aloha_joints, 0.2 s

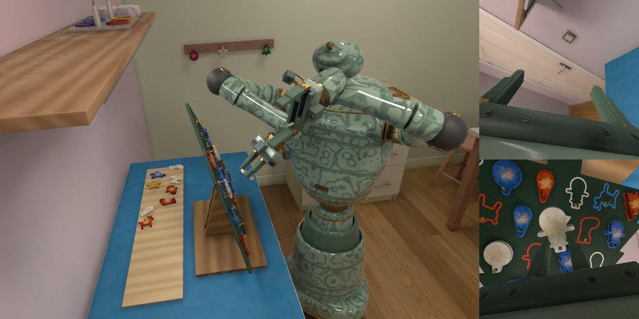R joints 131 21 -114 136 -150 129 82, 426 -166 258, 60 -45 -66, 40 88 -25, 29. L joints 124 29 -80 101 66 -85 -158, 629 76 562, 97 -17 -16, -20 -29 -94, 110. Torso joints 280. Base. Camera 1218 430 862, -68 -54 -49, -60 80 -4
[2.165, 0.515, -1.391, 1.759, 1.160, -1.482, -2.759, 1.00, 2.290, 0.362, -1.982, 2.381, -2.620, 2.248, 1.427, 0.26, 0.280, 0.000, 0.000, 0.000]

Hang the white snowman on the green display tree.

[2.167, 0.515, -1.390, 1.759, 1.160, -1.481, -2.760, 1.00, 2.250, 0.143, -2.134, 2.296, -2.667, 2.232, 1.709, 0.00, 0.279, 0.000, 0.000, 0.000]
